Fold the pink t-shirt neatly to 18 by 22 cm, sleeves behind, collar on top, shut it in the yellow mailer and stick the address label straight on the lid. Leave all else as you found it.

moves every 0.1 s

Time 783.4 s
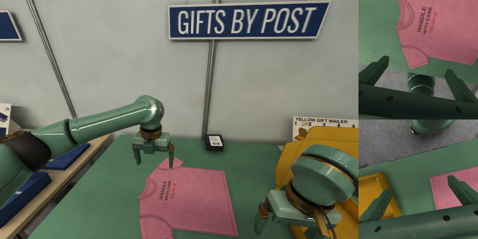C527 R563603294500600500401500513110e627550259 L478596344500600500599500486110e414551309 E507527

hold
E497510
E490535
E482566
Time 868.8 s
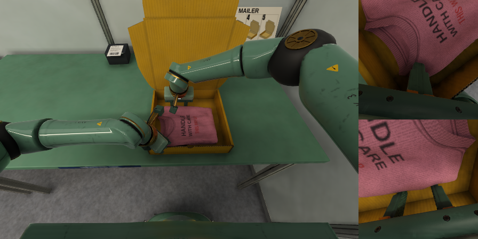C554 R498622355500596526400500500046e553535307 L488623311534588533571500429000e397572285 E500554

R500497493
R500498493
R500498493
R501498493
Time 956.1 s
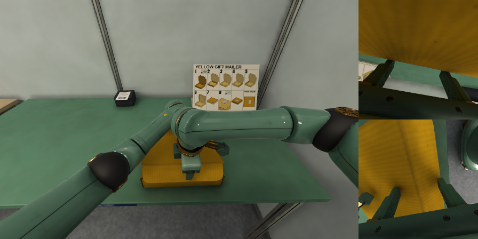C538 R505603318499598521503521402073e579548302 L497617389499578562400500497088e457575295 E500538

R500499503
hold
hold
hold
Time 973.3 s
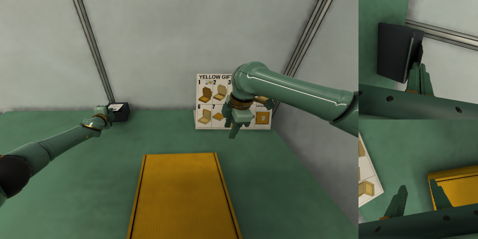C538 R545590346500599511504511401045e600543293 L406608410493524597499403524000e403571289 E500538

L500495501495500499500
L500495501496500499500
L499495501496500500500
L499495501495500500500
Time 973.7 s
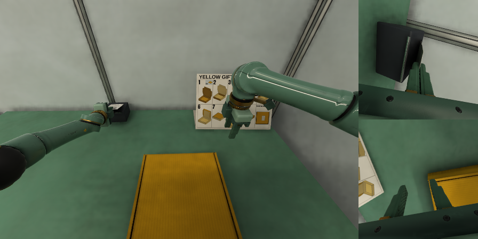C538 R545590346500599511504511401045e600543293 L406606411493530595498405530000e402565291 E500538

L500495502495500500500
L501495502496500500500
L500495502496500499500
L501496501495500499500
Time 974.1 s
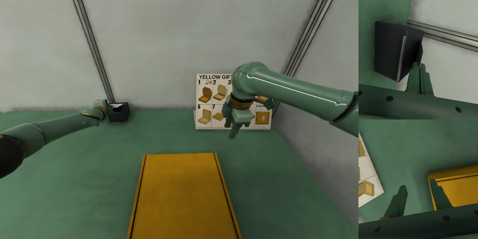C538 R545590346500599511504511401045e600543293 L406605412494536593497407536000e403559293 E500538

L501496501495500500500e507481507
L500494501496500500500e508481507
L499492502497500500500
L499493501
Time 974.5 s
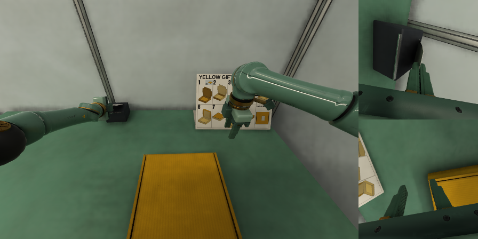C538 R545590346500599511504511401045e600543293 L406602413494541591497409541000e406552296 E500538

L500494500498500500500
L500494499
L501493500499500500500
L500494499
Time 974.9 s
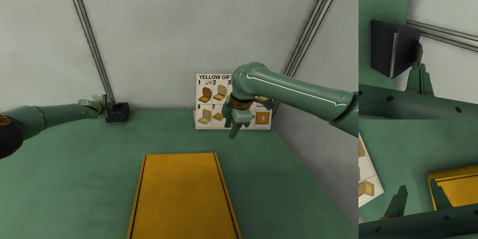C538 R545590346500599511504511401045e600543293 L406600413494543590497410543000e407549297 E500538

L500493499499500500500
L499494499
L500493500e504490502
hold
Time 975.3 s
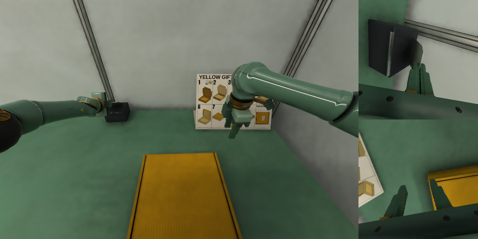C538 R545590346500599511504511401045e600543293 L406598413494544590497410543000e408545297 E500538

L501497499
L500499499
hold
hold
hold
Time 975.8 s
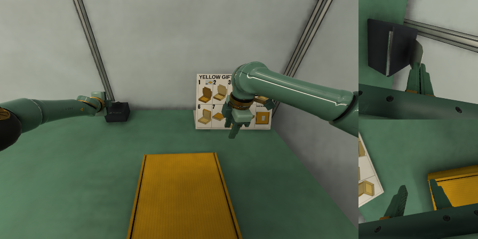C538 R545590346500599511504511401045e600543293 L406597413494544590497410544000e408544297 E500538

L500494499
L500489498
L500485495
L501485492
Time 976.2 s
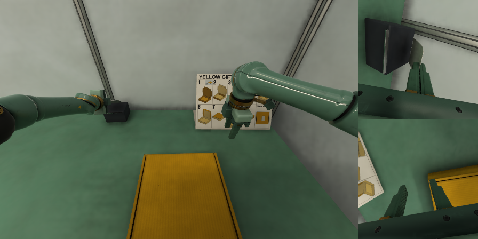C538 R545590346500599511504511401045e600543293 L406594412494544590497410544000e406540297 E500538

L501486487
L502489483
L502493483
L502496486
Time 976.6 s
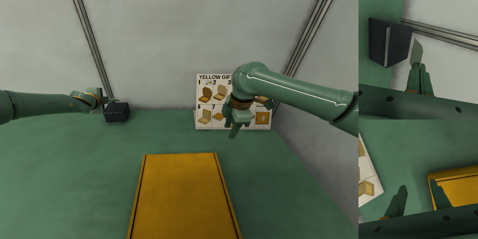C538 R545590346500599511504511401045e600543293 L407589406493543590497410543000e399534292 E500538

L501498492
hold
hold
B499500500
